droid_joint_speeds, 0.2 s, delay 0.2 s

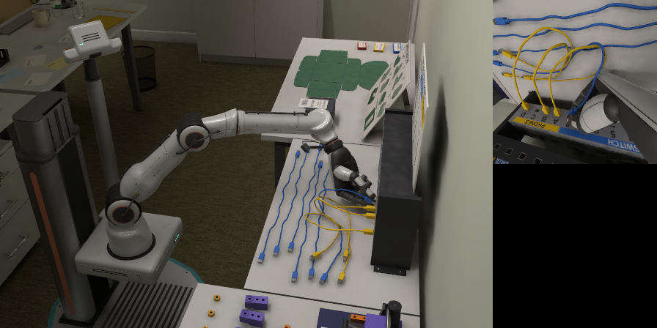R joints -23 39 58 -69 74 -123, 857 88 84, 78 -63 -5, -3 4 -100, 0, tips 22 53 176, 24 80 179, 9 64 89, -14 61 79, -31 60 72. Torso joints 197. Base. Camera 867 -1349 1144, -22 80 -55, 97 25 -3

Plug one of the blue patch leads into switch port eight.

[0.00, 0.01, -0.02, 0.00, 0.00, -0.01, 1.00, 0.000, 0.000, 0.000, 0.000, 0.000, 0.000, 0.000, 0.000, 0.000, 0.000, 0.000, 0.000, 0.000, 0.000, 0.000, 0.000, 0.000, 0.000, 0.00]
